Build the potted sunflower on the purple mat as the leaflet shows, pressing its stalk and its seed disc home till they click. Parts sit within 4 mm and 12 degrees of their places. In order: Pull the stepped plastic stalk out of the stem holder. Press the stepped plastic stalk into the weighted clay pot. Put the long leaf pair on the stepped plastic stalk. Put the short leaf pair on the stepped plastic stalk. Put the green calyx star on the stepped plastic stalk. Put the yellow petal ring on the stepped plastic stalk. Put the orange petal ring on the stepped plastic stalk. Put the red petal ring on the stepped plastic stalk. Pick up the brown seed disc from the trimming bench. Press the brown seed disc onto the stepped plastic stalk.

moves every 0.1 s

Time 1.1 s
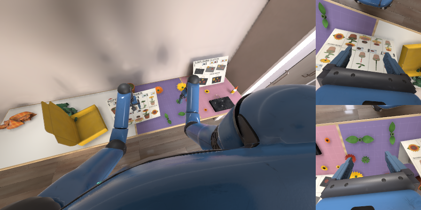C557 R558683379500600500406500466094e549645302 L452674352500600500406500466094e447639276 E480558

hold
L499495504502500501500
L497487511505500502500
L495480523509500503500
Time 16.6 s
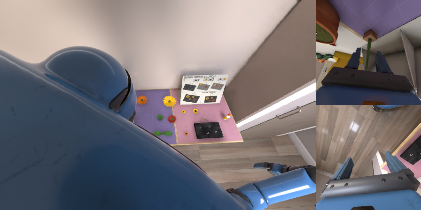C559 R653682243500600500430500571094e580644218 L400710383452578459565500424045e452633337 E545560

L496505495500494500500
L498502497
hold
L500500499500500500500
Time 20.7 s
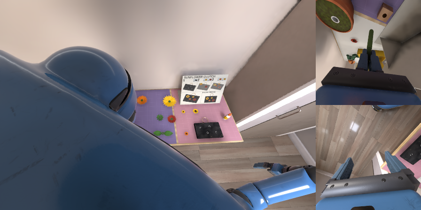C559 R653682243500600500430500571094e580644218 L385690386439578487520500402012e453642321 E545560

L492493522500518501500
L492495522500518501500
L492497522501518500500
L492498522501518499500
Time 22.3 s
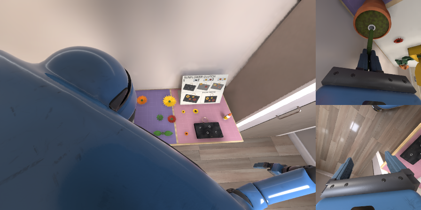C559 R653682243500600500430500571094e580644218 L375695418450578538439500421012e444637327 E545560

L500500500500500500500
hold
L500500500
hold
hold
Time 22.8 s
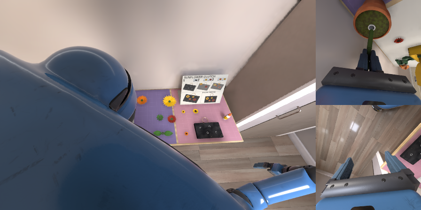C559 R653682243500600500430500571094e580644218 L375695418450578538439500421012e445637327 E545560

L500505500500500499500
L500510500
L500511500
L500510500
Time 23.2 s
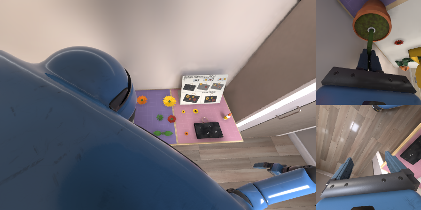C559 R653682243500600500430500571094e580644218 L375698418451578538439500421012e444636328 E545560

L501506500
hold
hold
L500507499
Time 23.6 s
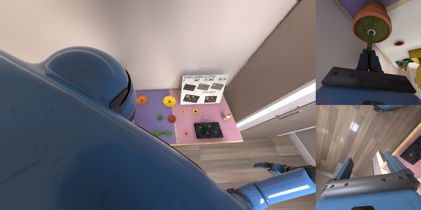C559 R653682243500600500430500571094e580644218 L376700418450578538439500421012e444636328 E545560

L500514500
L500515500
L500512500
L500510500
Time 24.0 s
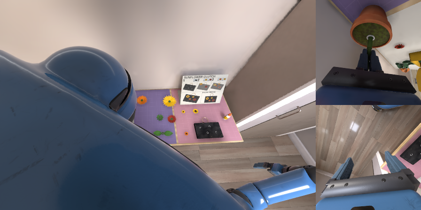C559 R653682243500600500430500571094e580644218 L376706418451578538439500421012e443634330 E545560

L500508500
L501509499
L501511499
L500512499
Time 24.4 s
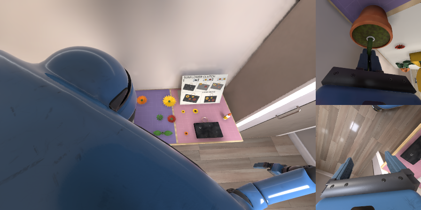C559 R653682243500600500430500571094e579644219 L375707419450577539439500421012e441633333 E545560

hold
L500511499499500498500
hold
hold
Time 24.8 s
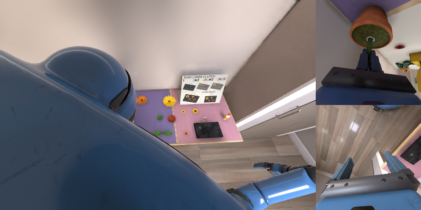C559 R653682243500600500430500571094e579644219 L375707419450577539439500421012e441633333 E545560

L501504499
L501499499
L500497500
hold
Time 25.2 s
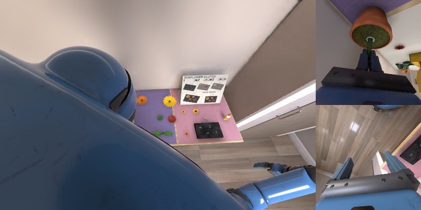C559 R653682242500600500430500571094e580644217 L376707418451578538439500421012e443634330 E545560

hold
L500495500
L500494500
hold
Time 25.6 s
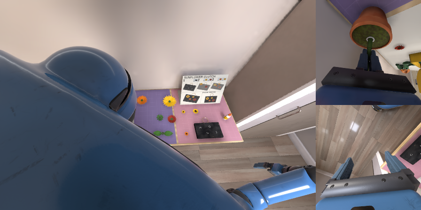C559 R653682242500600500430500571094e580644217 L376707417451579538439500421012e443634330 E545560

hold
hold
hold
L501497500
L501499499500500501533
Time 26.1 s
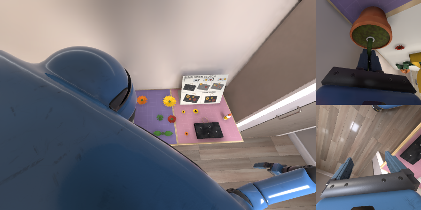C559 R653682242500600500430500571094e580644218 L376707418451579538439500421012e442634330 E545560

L501499499
hold
hold
hold
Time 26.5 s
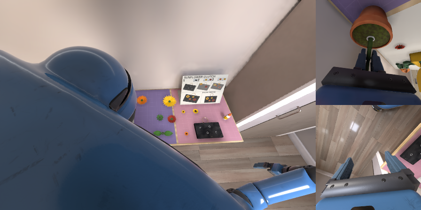C559 R653682243500600500430500571094e580644218 L375706419451578538439500421026e442633331 E545560

hold
hold
hold
L500501499
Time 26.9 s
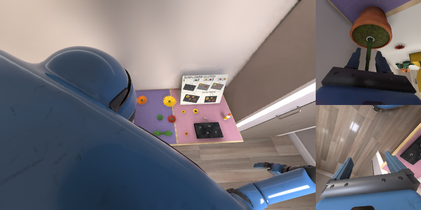C559 R653682243500600500430500571094e580644218 L376707418451578538439500421045e442634331 E545560

hold
hold
hold
L506494495
L513488490
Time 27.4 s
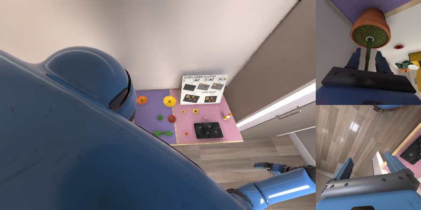C559 R653682242500600500430500571094e580644218 L377705417451578538439500421045e444635329 E545560

L518484486
L520482485501500500489
L526485485
L533488486
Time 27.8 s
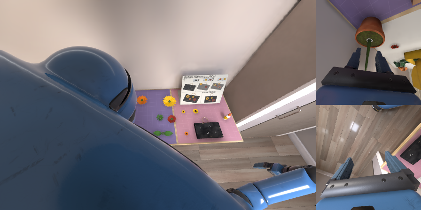C559 R653682243500600500430500571094e580644218 L388698410451578539439501421042e452643318 E545560

L541492487
L547495488
L550498488500501500500
L551499487500502500500
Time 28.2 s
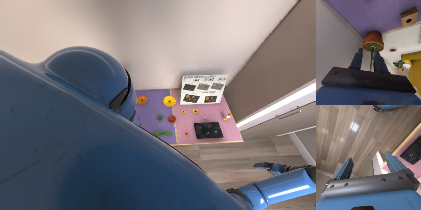C559 R653682243500600500430500571094e580644218 L409696404451578539438501422034e461648307 E545560

L551500486500502500500
L550500485500502500500
L549501483500502500500
L549503482500502500500
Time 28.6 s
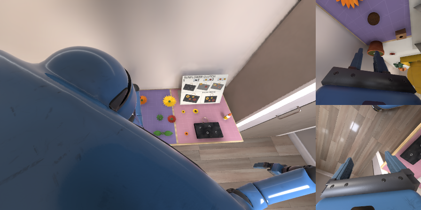C559 R653682243500600500430500571094e580644218 L431696397452578541436500423034e468651295 E545560

L548504481500503500500
L548505479500504500500
L547506477500504500500
L546506475500504500500
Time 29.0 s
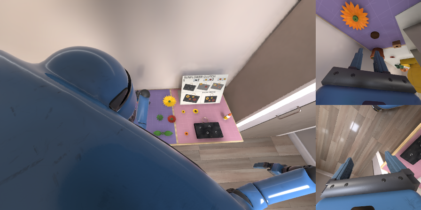C559 R653682243500600500430500571094e580644218 L451698387454577543432500427034e470652284 E545560

L544507473500505499500
L543509471500505499500
L541510469500505500500
L540510467500506500500
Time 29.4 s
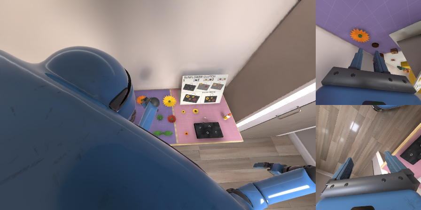C559 R653682243500600500430500571094e580644218 L470701374457577547426500432034e466651273 E545560

L538511466500507500500
L536512464500507500500
L534513463500507499500
L533514462500507499500
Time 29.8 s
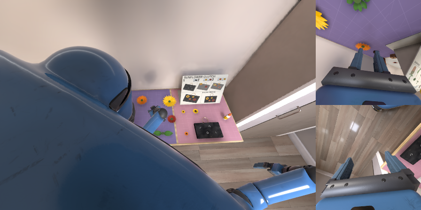C559 R653682243500600500430500571094e580644218 L486706357462577552420501441034e457650268 E545560

L531514460500507500500
L530515459499508500500
L528516459499508500500
L526517458500508500500
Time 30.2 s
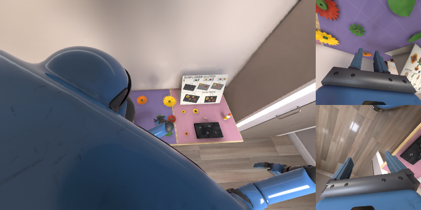C559 R653682243500600500430500571094e580644218 L498713339468576556413500450034e448648272 E545560

L525518457500507499500
L524519458499507499500
L521518462499506500500
L516516468499505500500
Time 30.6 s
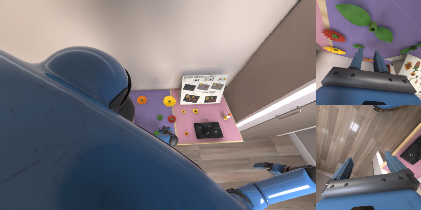C559 R653682243500600500430500571094e580644218 L508720322474576559409501459034e447649281 E545560

L512514478499504500500
L507511487
L503506494
hold
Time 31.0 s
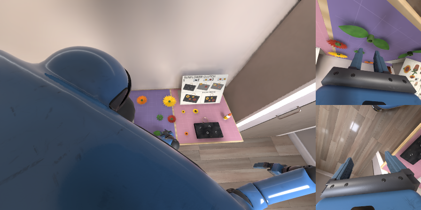C559 R653682243500600500430500571094e580644218 L510724317475576560408500462034e450650284 E545560

hold
hold
hold
L499508502
L498516505500501500500
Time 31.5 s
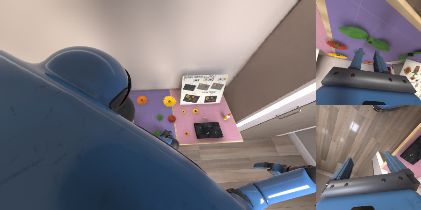C559 R653682243500600500430500571094e580644218 L510726318475577559408500462034e450650284 E545560

L498518504
L499516502
L500513501
L500509500
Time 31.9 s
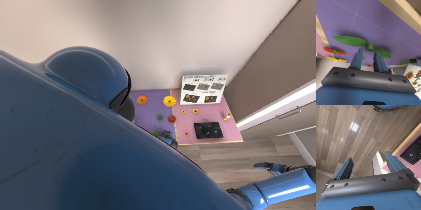C559 R653682243500600500430500571094e580644218 L510733319476576560407500462034e453650284 E545560

L499505500
hold
hold
L500499499500500500466
hold
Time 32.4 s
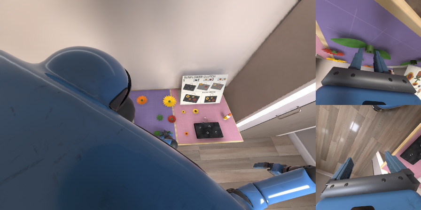C559 R653682243500600500430500571094e580644218 L509734318476577560407500462034e453650284 E545560

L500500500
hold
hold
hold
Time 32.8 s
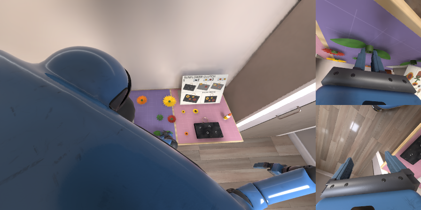C559 R653682243500600500430500571094e580644218 L509734318476577560407500462020e453650284 E545560

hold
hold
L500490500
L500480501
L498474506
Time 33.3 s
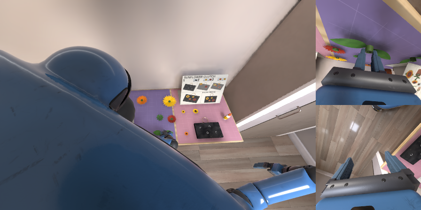C559 R653682243500600500430500571094e580644218 L509729319476577559407500462021e451650283 E545560

L496471514
L493469526
L491469536
L489471542501499500500
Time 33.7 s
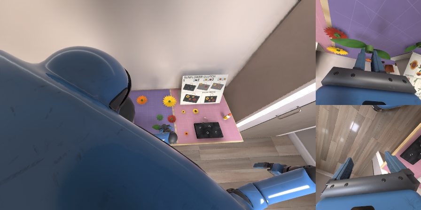C559 R653682243500600500430500571094e580644218 L507716329476577559407500462020e446649278 E545560

L487473544
L486475544
L486476544
L485477545
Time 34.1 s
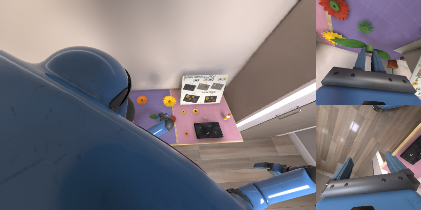C559 R653682243500600500430500571094e580644218 L501705349476577559408500461020e450649270 E545560

L483478545501499500500
L481479544
L480479544
L478479543
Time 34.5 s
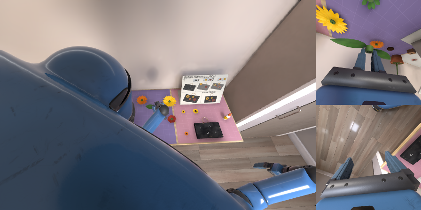C559 R653682243500600500430500571094e580644218 L493696368476577559408501461020e459650270 E545560

L475480542500499501500
L473480541
L471481540
L469482538501499500500
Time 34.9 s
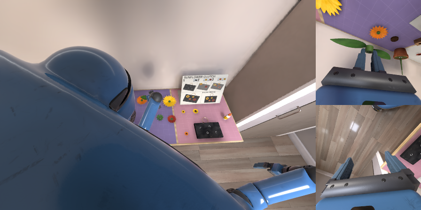C559 R653682243500600500430500571094e580644218 L481687386475577559408500460020e468652278 E545560

L467483536
L464483534500499500500
L461484531
L459485528
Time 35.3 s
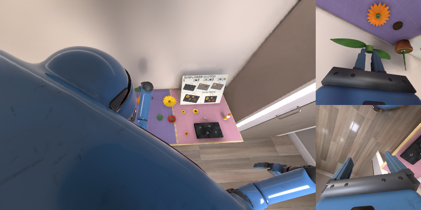C559 R653682243500600500430500571094e580644218 L465680402474577559409501459020e470652290 E545560

L457486526
L455486523500499500500
L453487519
L452489516501499501500
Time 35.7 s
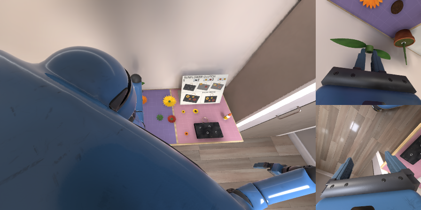C559 R653682243500600500430500571094e580644218 L445674412474577558409501458020e468650301 E545560

L451490514
L450491512500499500500
L450492509
L449493507500499500500
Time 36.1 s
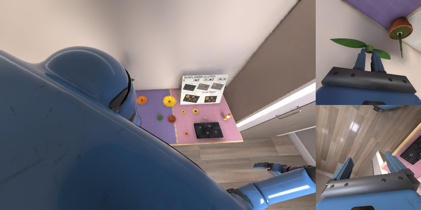C559 R653682243500600500430500571094e580644218 L423670418473577558409501457020e461648310 E545560

L448494505
L448496503
L448497501
L449498499500499501500
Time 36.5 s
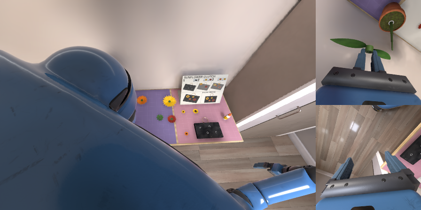C559 R653682243500600500430500571094e580644218 L400668420473577558410501457020e452644317 E545560

L450500498
L455502498500499500500
L462504498
L475506499
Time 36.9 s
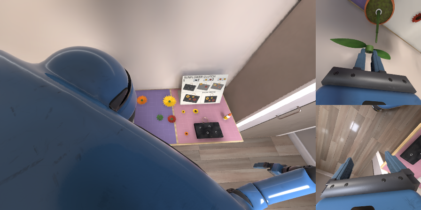C559 R653682243500600500430500571094e580644218 L380670419472577558410501456020e442639321 E545560

L486506499
L495504499
hold
hold
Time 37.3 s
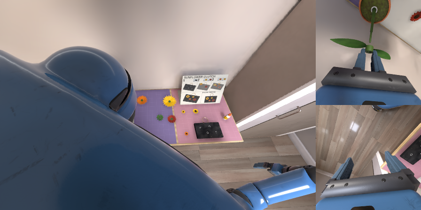C559 R653682243500600500430500571094e580644218 L376671419472577558410500456020e440638322 E545560

L500500500
hold
hold
hold
hold
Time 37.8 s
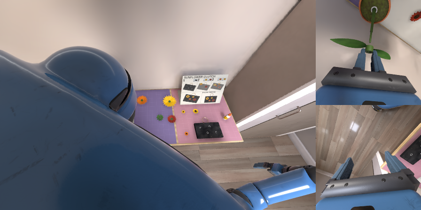C559 R653682243500600500430500571094e580644218 L376671419472577558410500456020e441638322 E545560

L500507500
L500514501
L499518501
L499519500
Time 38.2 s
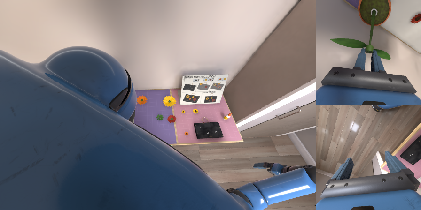C559 R653682243500600500430500571094e580644218 L376677419472577558410500456020e440638322 E545560

L500519499
L500519499
L500516500
L500512500
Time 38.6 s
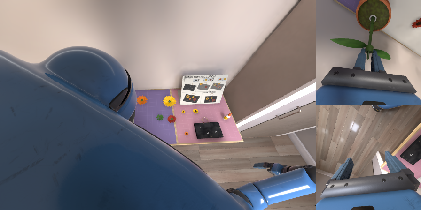C559 R653682243500600500430500571094e580644218 L376685419472577558410500456020e441638322 E545560

L501507500
hold
hold
hold
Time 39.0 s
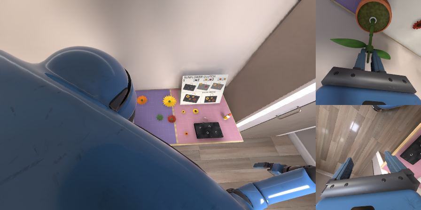C559 R653682243500600500430500571094e580644218 L376687419472577558410500456020e441638322 E545560

L499509499
L499519499
L500521500
L500518500
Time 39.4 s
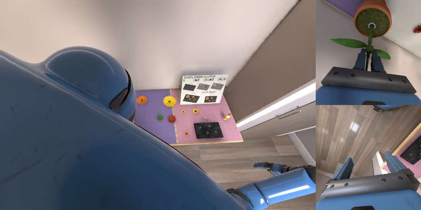C559 R653682243500600500430500571094e580644218 L376694419472577558410500456020e440638322 E545560

L500514500
L500509500
L500504500
hold
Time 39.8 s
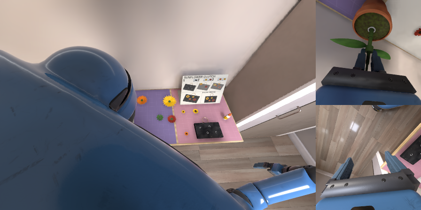C559 R653682243500600500430500571094e580644218 L376698419472577558410500456020e440637323 E545560

L500500499
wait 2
L500510500
L500518500
L500517500
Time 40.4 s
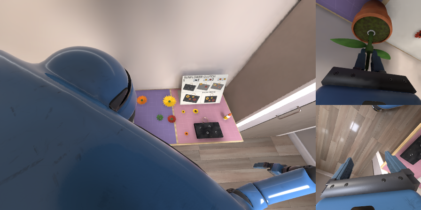C559 R653682243500600500430500571094e580644218 L376702419472577558410500456020e439637324 E545560

L500512500
L500506500
L500501499500500500518
hold
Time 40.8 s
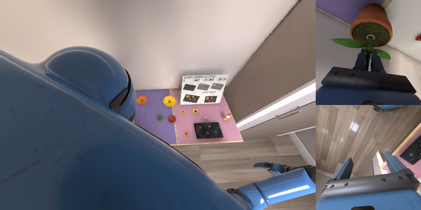C559 R653682243500600500430500571094e580644218 L376705419472577558410500456020e438636325 E545560

hold
hold
hold
hold
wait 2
